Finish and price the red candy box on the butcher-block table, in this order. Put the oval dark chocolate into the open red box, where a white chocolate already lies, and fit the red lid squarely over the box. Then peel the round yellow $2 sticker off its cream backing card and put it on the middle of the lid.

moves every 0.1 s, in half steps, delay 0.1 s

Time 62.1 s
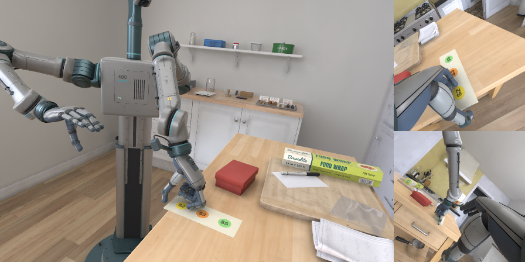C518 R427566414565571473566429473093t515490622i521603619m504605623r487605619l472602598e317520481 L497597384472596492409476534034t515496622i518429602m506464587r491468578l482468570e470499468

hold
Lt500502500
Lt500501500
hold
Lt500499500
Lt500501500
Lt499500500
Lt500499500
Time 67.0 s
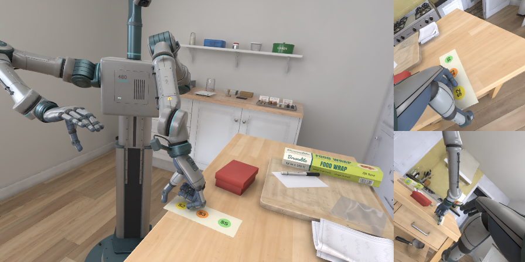C518 R427566414565571473566429473093t515490622i521603619m504605623r487605619l472602598e317520481 L497597384472596492409476534035t515496622i518429602m506464587r491468578l482468570e470499468

Lt500501500
Lt500500499
Lt500499500
hold
Lt500501500
Lt500501500
Lt500512500
Lt500498500
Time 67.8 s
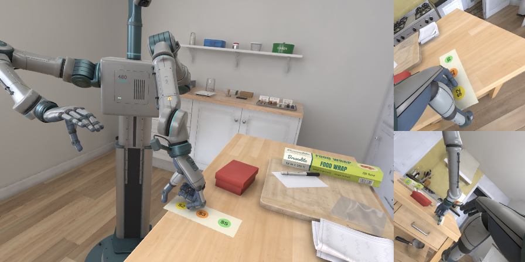C518 R427566414565571473566429473093t515490622i521603619m504605623r487605619l472602598e317520481 L497597384472596492409476534035t515497622i518429602m506464587r491468578l482468570e470499468

Lt498495502
Lt497495502
Lt498498501
Lt499500501
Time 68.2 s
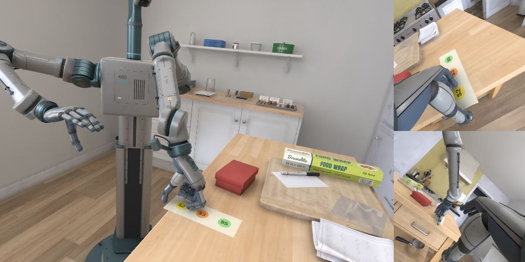C518 R427566414565571473566429473093t515490622i521603619m504605623r487605619l472602598e317520481 L497597384472596492409476534034t513496624i518429602m506464587r491468578l482468570e470499468

hold
Lt500502500
Lt500501500
Lt500499500
Lt500501500
Lt500499500
Lt500497500
hold
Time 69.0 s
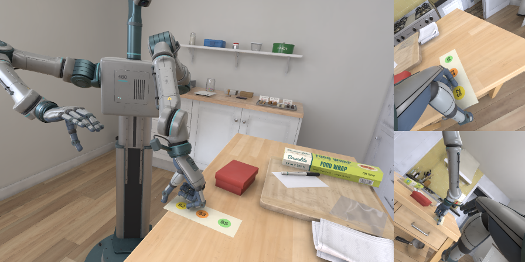C518 R427566414565571473566429473093t515490622i521603619m504605623r487605619l472602598e317520481 L497597384472596492409476534035t512496625i518429602m506464587r491468578l482468570e470499468

Lt500501500
Lt500501500
Lt500498500
Lt500498500
Lt500502500
Lt500502500
Lt500499500
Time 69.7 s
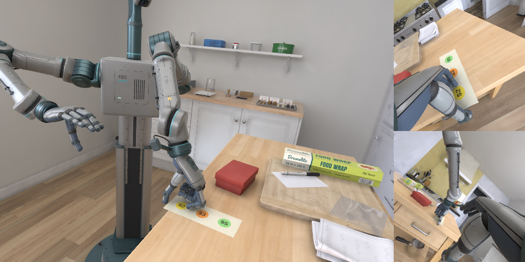C518 R427566414565571473566429473093t515490622i521603619m504605623r487605619l472602598e317520481 L497597384472596492409476534031t512493625i518429602m506464587r491468578l482468570e470499468

hold
Lt500502500
Lt500502500
Lt500499500
Lt500498500
Lt500502500
Lt500502500
Lt500499499
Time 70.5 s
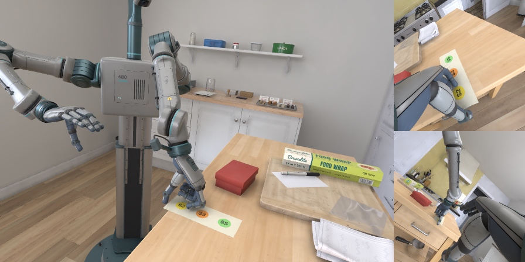C518 R427566414565571473566429473093t515490622i521603619m504605623r487605619l472602598e317520481 L497597384472596492409476534032t512493625i518429602m506464587r491468578l482468570e470499468

hold
Lt500502500
Lt500501500
Lt500498500
Lt500498500
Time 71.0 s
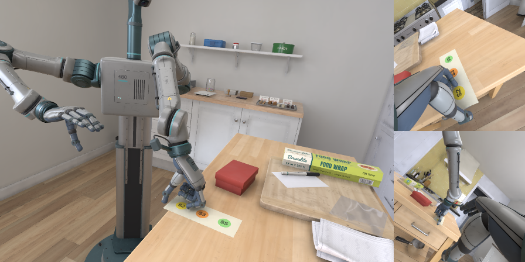C518 R427566414565571473566429473093t515490622i521603619m504605623r487605619l472602598e317520481 L497597384472596492409476534034t512496625i518429602m506464587r491468578l482468570e470499468

Lt500502500
Lt500502500
Lt500499500
hold
Lt500502500
Lt500502500
Lt500499500
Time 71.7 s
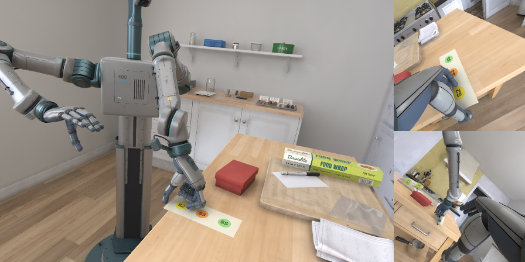C518 R427566414565571473566429473093t515490622i521603619m504605623r487605619l472602598e317520481 L497597384472596492409476534033t512495625i518429602m506464587r491468578l482468570e470499468

hold
Lt500502500
Lt500502500
Lt500499500
hold
Lt499502500
Lt500502500
Lt500499499
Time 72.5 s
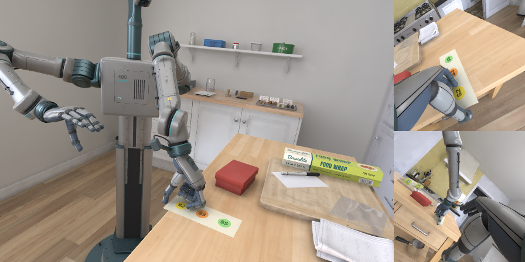C518 R427566414565571473566429473093t515490622i521603619m504605623r487605619l472602598e317520481 L497597384472596492409476534032t513493625i518429602m506464587r491468578l482468570e470499468

Lt501498500
Lt500502500
Lt500501500
Lt500498500
Lt500497500
Lt499502500
Lt500502500
Lt500499500
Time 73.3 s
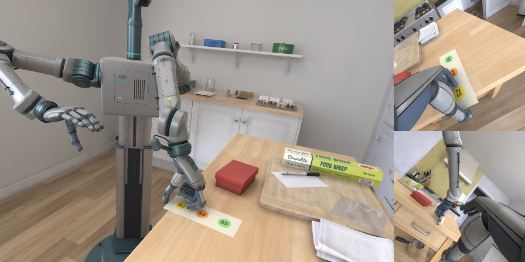C518 R427566414565571473566429473093t515490622i521603619m504605623r487605619l472602598e317520481 L497597384472596492409476534031t513493625i518429602m506464587r491468578l482468570e470499468

Lt501498500
Lt500502500
Lt500502500
Lt502516497
Lt503499497
Lt499501499
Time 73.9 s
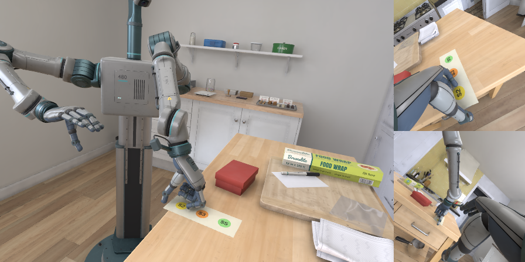C518 R427566414565571473566429473093t515490622i521603619m504605623r487605619l472602598e317520481 L497597384472596492409476534037t513498625i518429602m506464587r491468578l482468570e470499468

Lt497496501
Lt498498501
Lt499497501
Lt500497500
